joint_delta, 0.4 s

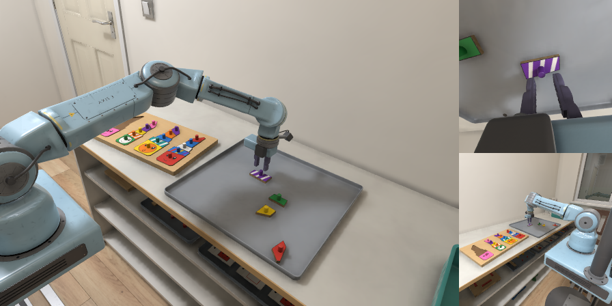R joints -6 79 -62 62 41 85 105, 692 -209 54, 0 0 -100, -1 100 0, 26. Torso joints 519. Base. Camera -6 -645 637, 64 54 -55, 66 -75 4

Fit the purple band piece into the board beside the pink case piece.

R497523496502528488499495 B500500500
